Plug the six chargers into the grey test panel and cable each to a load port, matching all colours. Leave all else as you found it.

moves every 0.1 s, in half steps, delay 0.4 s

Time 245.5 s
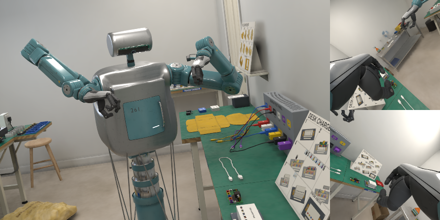C511 R443576617541588475575452454008t518531606i518564608m506544574e356507674 L527568666491597476531526592013t517472607i517433608m506456574e574581734

R513490519
R504498505
hold
hold
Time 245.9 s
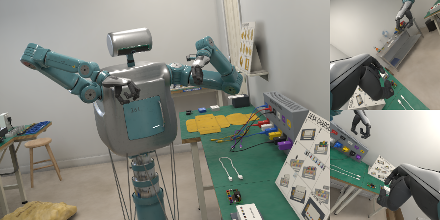C511 R458569630528596490589471466008t518531606i518564608m506544574e358511667 L527568666492597476531526592013t517472607i517433608m506456574e574581734

R475504507495494504500e476510510
R448508515491490509500
R418512523485486511500
R404516525481484513500
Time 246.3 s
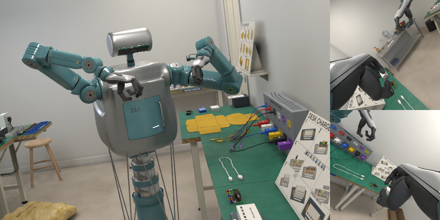C511 R460568633524597491591474469008t518531606i518564608m506544574e359510666 L527567666491597476531526592013t517472607i517433608m506456574e574581734

R416516519480488511500
R434516507481492509500
R444514500483494507500
R443514497484496506500e454614502
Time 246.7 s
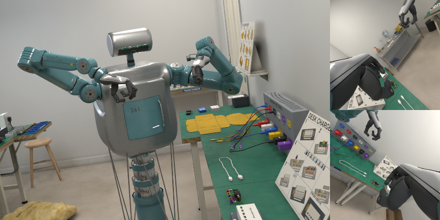C511 R450569635521597487594477476008t518531606i518564608m506544574e350516669 L527567666491597475531526592013t517472607i517433608m506456574e574581734

R459514486484500498500e469626488
R489516468484502491500e485578490
R517510473488500489500e506564470
R535500495495496494500e533612428
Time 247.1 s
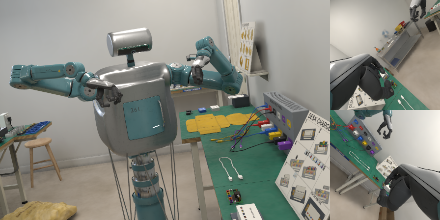C511 R434572637516595475597480486008t518531606i518564608m506544574e335533675 L527568666491597475531526592013t517472607i517433608m506456574e574581734

R544490511501494496500e565628404
R547486513502494497500
R552486517502494497500
R572480523511496498500
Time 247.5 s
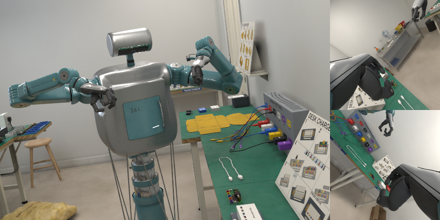C511 R431575632521591465596474489008t518531606i518564608m506544574e331553671 L527567666491597475531526592013t517472607i517433608m506456574e574581734

R592474523520500499500
R585476501530510499500
R559484478536522498500
R531490470532524496500
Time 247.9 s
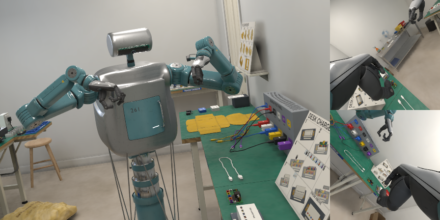C511 R441572635525591466595471493008t518531606i518564608m506544574e345573654 L527568666491597476531526592013t517472607i517433608m506456574e574581734

R517494473522518496500
R509498484511510498500
hold
R500500500
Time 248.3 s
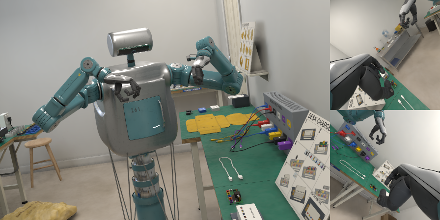C511 R457568636524596484594473481008t518531606i518564608m506544574e368574639 L528568666491597476531526592013t517472607i517433608m506456574e574581734

hold
hold
B500500502
B500499507
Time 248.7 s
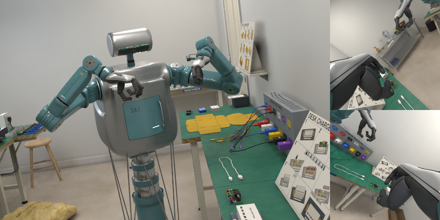C511 R460567633524597492592474470008t518531606i518564608m506544574e371574637 L527568666491597476531526592013t517472607i517433608m506456574e574581734

B500497514
B499496520
B499496525
B499495531
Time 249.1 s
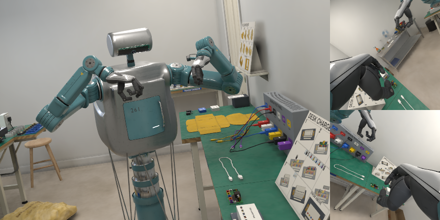C511 R460568633524597492592474470008t518531606i518564608m506544574e371574637 L528568667492597475530526592013t517472607i517433608m506456574e574581734

B500494537
B499493542
B499492547
B499491552
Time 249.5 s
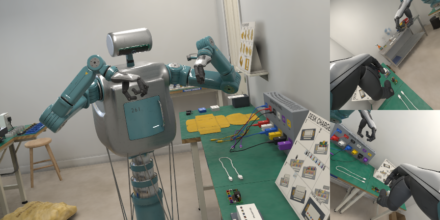C511 R466567634525597493594474476008t518531606i518564608m506544574e376574633 L531567672493597475524526593013t517472607i517433608m506456574e573581741

B499491556
B499490561
B499489565
B499488569
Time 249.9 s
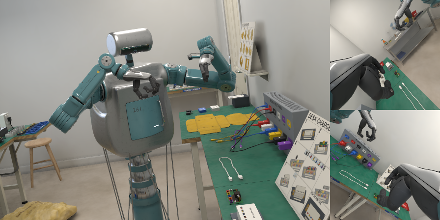C511 R478567637526597497596474489008t518531606i518564608m506544574e388574624 L538567683497597474512526596013t517472607i517433608m506456574e571581756

B499488572
B499488575
R500500500 B499487577
B499486580
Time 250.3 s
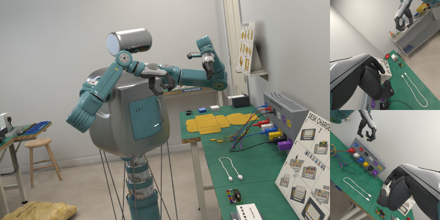C511 R495567643526597502596474507008t518531606i518564608m506544574e408574614 L544567700501597474493526596013t517472607i517433608m506456574e563581777

B499486582
B499486583
B499486584
B499486585
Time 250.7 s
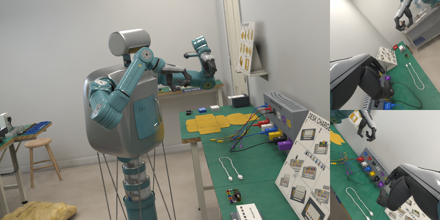C511 R512567655525597507592474529008t518531606i518564608m506544574e434574608 L548568722507597475471526592013t517472607i517433608m506456574e549581801

B499486586
B499486585
B499486584
B499486584
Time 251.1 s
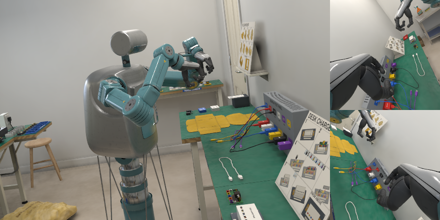C511 R528568673522597514582474552008t518531606i518564608m506544574e464574607 L545568746513597478449526582013t517472607i517433608m506456574e526581823

B499486583
B499487580
B499487578
B499487575
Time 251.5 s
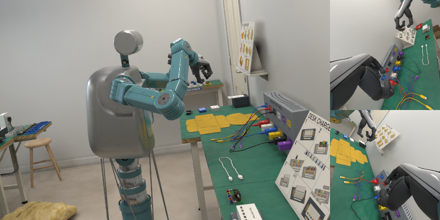C511 R539568694518597519566474571008t518531606i518564608m506544574e494574614 L537567770519597482430526566013t517472607i517433608m506456574e499581839

B499488573
B499489569
B499489566
B499490561
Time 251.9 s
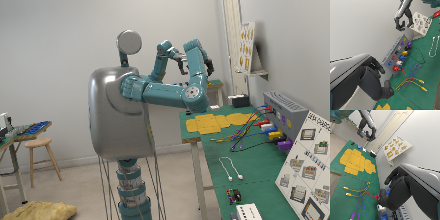C511 R544568717513597522547474585008t518531606i518564608m506544574e520574628 L524568789523597487416526547013t517472607i517433608m506456574e470581847

B499490557
B499491553
B499492548
B499493543
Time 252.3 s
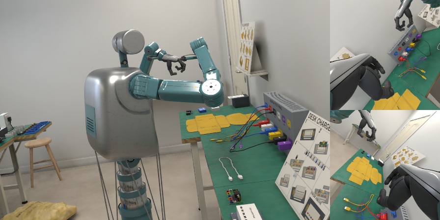C511 R544568736508597524528474592008t518531606i518564608m506544574e539574645 L509568803525597492408526529013t517472607i517433608m506456574e444581849

B499494537
B499495532
B499496526
B500496521
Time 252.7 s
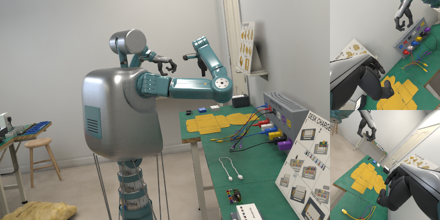C511 R541568750504597525513474596008t518531606i518564608m506544574e551574660 L496567811526597496404526514013t517472607i517433608m506456574e424581846

B500497515
B500499509
hold
hold
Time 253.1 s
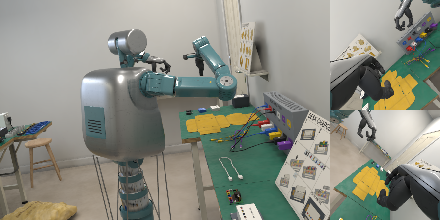C511 R538567758502597526505474597008t518531606i518564608m506544574e557574671 L488567815526597498404526505013t517472607i517433608m506456574e412581842

hold
R501504498500502500500t500501500
R506518492499512502500i500499500
R513534482495524504500
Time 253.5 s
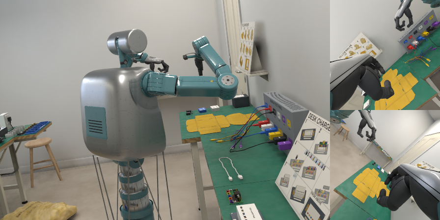C511 R538567761501597526502474597008t518531606i518564608m506544574e559574674 L486567816526597499403526503013t517472607i517433608m506456574e408581841

R520556472493536507500
R524570466491546509500
R528580461489552509500
R530582460489554509500
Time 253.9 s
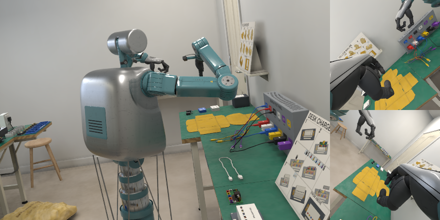C511 R539570759502597525508475596007t518531606i518563608m506544574e559575673 L486568816526597499403526503013t517472607i517433608m506456574e408581841

R536586462489556509500
R540586464489556509500
R538584463489556509500
R532584461489556509500
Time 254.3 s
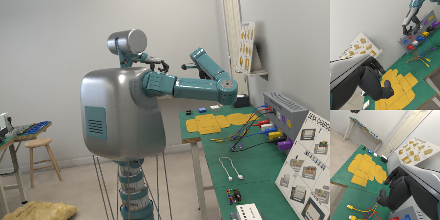C511 R544585751503598517541483589007t518532606i518563608m506544574e557578664 L486567816526597499403526503013t517472607i517433608m506456574e408581841

R527586455489556509500
R523586450487556508500
R526584452487558508500
R528584456489556509500
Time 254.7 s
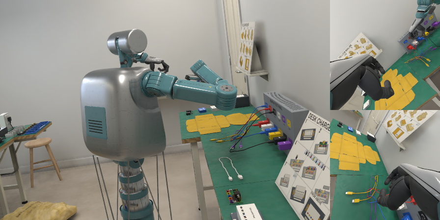C511 R552603743501600509575494566007t518532606i518563608m506544574e554582658 L486568816526597499403526503013t517472607i517433608m506456574e408581841

R532586459489556509500
R532586459489554509500
R530586465490548508500e488526504
R526586470491540506500e489524502
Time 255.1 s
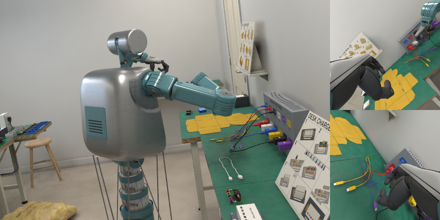C511 R557621733496600501595504530007t518532606i518563608m506544574e551588655 L486567816526597499403526503013t517472607i517433608m506456574e408581841

R521582481495526504500e489522502
R516574492499512502500
R511560498500504500500
R507548500
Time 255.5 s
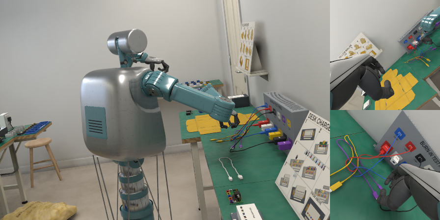C511 R563640725489599496599511493007t518532606i518563608m506544574e548595655 L486567816526597499403526503013t517472607i517433608m506456574e408581841

R504528501
R503510500
hold
hold
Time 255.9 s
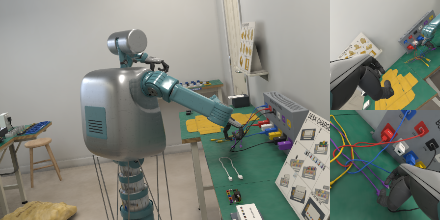C511 R566654723487599495598512484007t518532606i518563608m506544574e546599656 L486567816526597499403526503013t517472607i517433608m506456574e408581841

hold
R499500502e487518501
Re474538502
Re466548503
Re462548505
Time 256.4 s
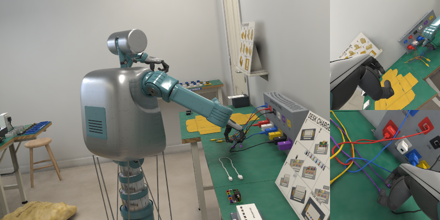C511 R567657723487599495598512484007t518532606i518563608m506544574e545600656 L486567816526597499403526503013t517472607i517433608m506456574e408581841

Re460550508
Re456550513
R500500500e454548517
Re466534513
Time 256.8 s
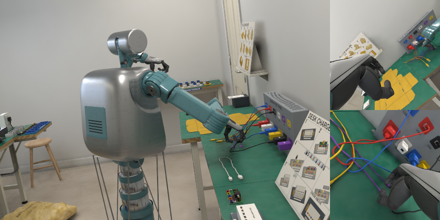C511 R566657723487599496598513484007t518532606i518563608m506544574e540606656 L486568816526597499403526503013t517472607i517433608m506456574e408581841

hold
hold
hold
R514504498
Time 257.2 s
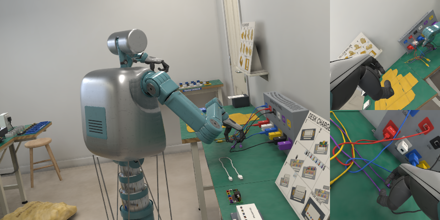C511 R566657723486599496598513484007t518532606i518563608m506544574e531617658 L486567816526597499403526503013t517472607i517433608m506456574e408581841

R528508495503500500500
R535510495
R531514495504500498500
R518520498
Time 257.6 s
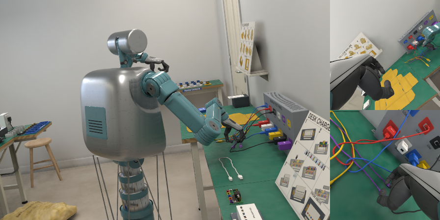C511 R567657723487599495598512484007t518532606i518563608m506544574e530619659 L486567816526597499403526503013t517472607i517433608m506456574e408581841

R508524499
hold
R498506499
R497506500
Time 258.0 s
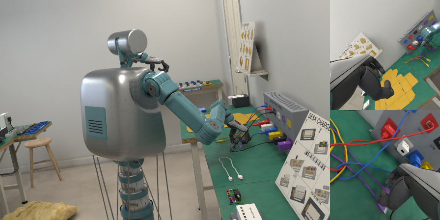C511 R573659722488599498598512484007t518532606i518563608m506544574e531618658 L486567816526597499403526503013t517472607i517433608m506456574e408581841

Ri500501502
Rt500502500i500499502
Rt500504500i500497501
R497508500t500504500i500496501
R497508500t500504500i500496501
Ri500496501
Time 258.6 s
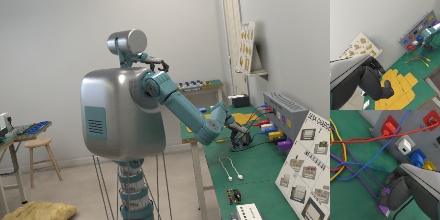C511 R574661722488599498598511484006t518532606i518562607m506544574e530618658 L486567816526597499403526503013t517472607i517433608m506456574e408581841

R494506501i500496501
Rt500501500i501496501
Rt500502500i501496501
Rt500502500i501496501
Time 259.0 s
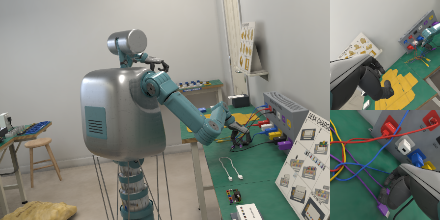C511 R574661722489599498598511484000t518536607i518558607m506544574e530618658 L486568816526597499403526503013t517472607i517433608m506456574e408581841

Rt500500499i500499500
R497504500t500504497i500496498m500500498
R496490502t501507496i501494497m500500497
R497474500499498502500t501508496i501493496m500500497
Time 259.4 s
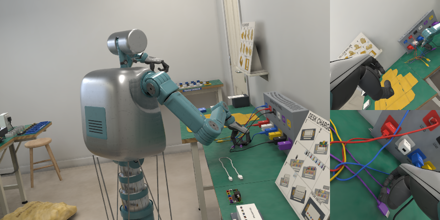C511 R574661722489599498598511484000t518537607i519554607m506544574e530618658 L486567816526597499403526503013t517472607i517433608m506456574e408581841

R500464500m500500497
R500468500t500505498i500495497m500500497
R500480500t500503499i500497498m500500497
Rm500500497
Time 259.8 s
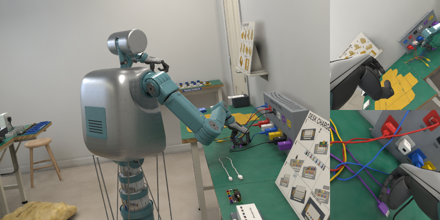C511 R574661722488599498598512484000t518538606i519553608m506544572e530618658 L486568816526597499403526503013t517472607i517433608m506456574e408581841

Rm500500497
Ri501497498
R497496500t501504498i501496497m500501498
R488480496t501506497i501494496m500501498
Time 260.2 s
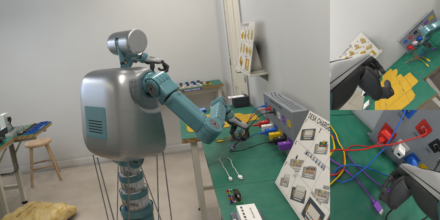C511 R574655722488599498598512485000t518539606i519553608m506544569e532617658 L486567816526597499403526503013t517472607i517433608m506456574e408581841

R479462488500496500500m500501498
R478446465503484500500
R483438444504470498500m500500499
R489438429506458499500t501507497i502493496m500500499
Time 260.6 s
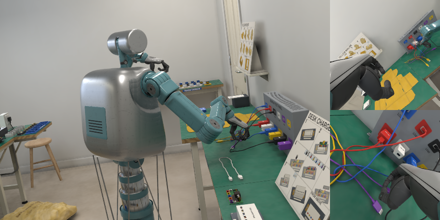C511 R574654722488599497598512485000t518539606i519553608m506544566e532617658 L486567816526597499403526503013t517472607i517433608m506456574e408581841

R495442423506452499500t501508496i502492495
R503448429506450499500t501510495i502490494
R509454438507448497500t501512493i501488492
R517460441507448497500t501513492i501487491
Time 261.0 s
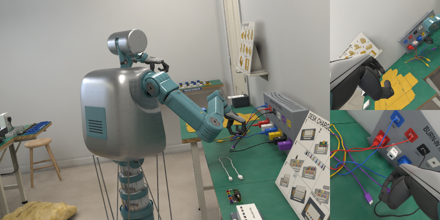C511 R570644715489599498599511496000t518539606i519553608m506545564e532611648 L486568816526597499403526503013t517472607i517433608m506456574e408581841

R522462437505450496500t502514492
R526464435505450496500
R526466435505448496500i503486491
R528468439505448496500
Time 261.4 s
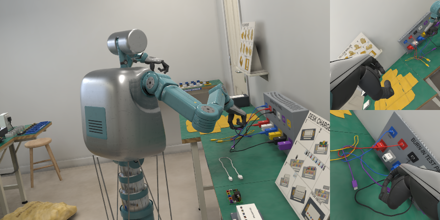C511 R570633701491600499594509533000t518539606i519553608m506545563e525594625 L486567816526597499404526503013t517472607i517433608m506456574e408581841

R530470443505448496500
R532478447507446497500
R536482452507446497500
R541488456505448496500
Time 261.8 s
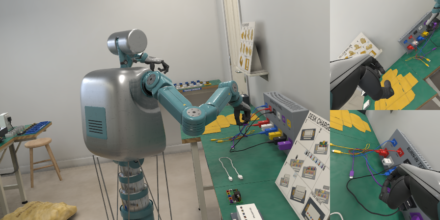C511 R575625688493600501576505565000t517539606i519553608m506545563e514594618 L486567816526597499403526503013t517472607i517433608m506456574e408581841

R547494457505448496500
R554500462505450496500
R559504468505456496500
R559506478502468497500
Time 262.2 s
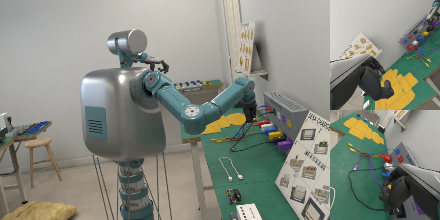C511 R582620676495600504546499589000t517539606i519553609m506545563e516592618 L486567816526597499403526503013t517472607i517433608m506456574e408581841

R556506486501480498500
R545506492501490498500
R532504496
R524506500t502513492i503487491
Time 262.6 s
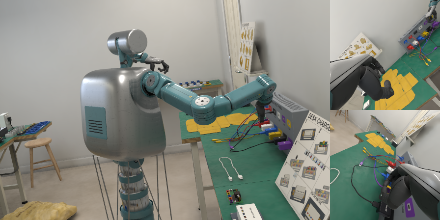C511 R593620669495600507512494599000t517539606i519553609m506545563e528584622 L486567816526597499403526503013t517472607i517433608m506456574e408581841

R518502498t501509495i502491494m500500499
R509502494t501507497i501493496
R502502497
hold
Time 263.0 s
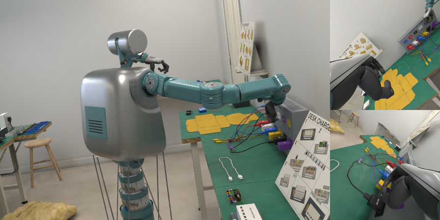C511 R602621667495600507503493600000t517539606i519553609m506545563e538572627 L486568816526597499403526503013t517472607i517433608m506456574e408581841

Rt501507496
hold
hold
R500502500503500500500
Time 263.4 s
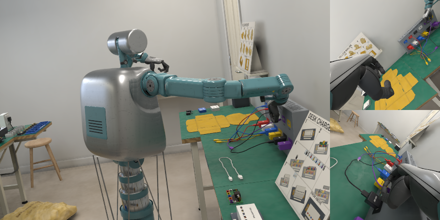C511 R605621666496600507503493600000t517539607i519553609m506545562e540569629 L486567816526597499403526503013t517472607i517433608m506456574e408581841

R502502501506500499500
R502502501506500499500
R503500500506500499500
R501500498507498500500
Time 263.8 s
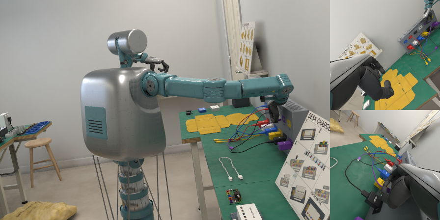C511 R605621666496600507503493600000t517539607i519553609m506545562e540569629 L486567816526597499403526503013t517472607i517433608m506456574e408581841

R501500498507498500500
R502500501506500499500
R502500501506500499500
R502500501506500499500
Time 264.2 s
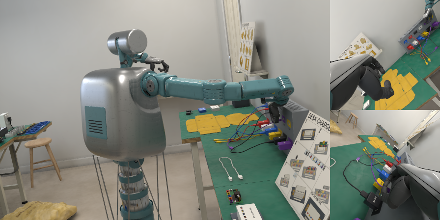C511 R605621667496599512503488599000t517539607i519553609m506545562e540570629 L486567816526597499403526503013t517472607i517433608m506456574e408581841

R503502500507500500500
R503502500507498500500
R503502500506498499500
R500500500503500500500
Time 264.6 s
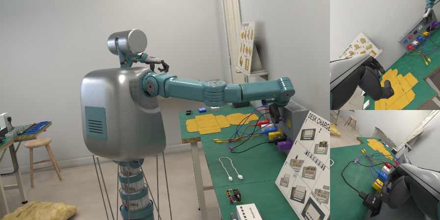C511 R605621667497599516502484599000t517539607i519553609m506545562e540572630 L486567816526597499403526503013t517472607i517433608m506456574e408581841

hold
hold
hold
R501498498500500503500
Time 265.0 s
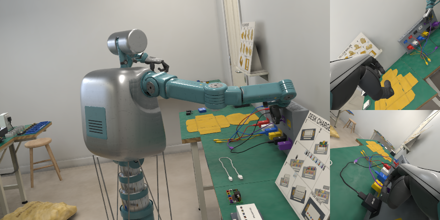C511 R606622667497598521501479598000t517539607i519553609m506545562e541575631 L486568816526597499403526503013t517472607i517433608m506456574e408581841

hold
R506498499
R506498499
R507498500t501508496i502492495
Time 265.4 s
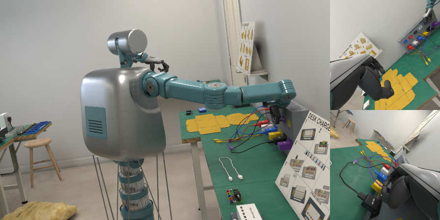C511 R606622667497598521502479598000t517539607i519553609m506545562e541575631 L486567816526597499403526503013t517472607i517433608m506456574e408581841

R508498499t501509495i502490494
R508498499t501511494i502489493
R510498500t501512493i502488492
R511496498499500492500t501514491i501487490
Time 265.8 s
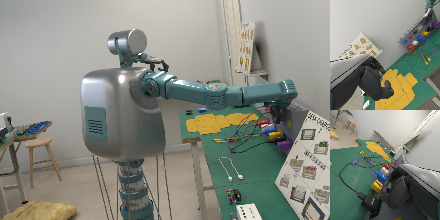C511 R606621667495598521502479598000t518539607i519553609m506545562e542576632 L486567816526597499403526503013t517472607i517433608m506456574e408581841

R514492498500500483500t501515490i502485489
R515486496501502478500
R518486495501502478500
R518490498
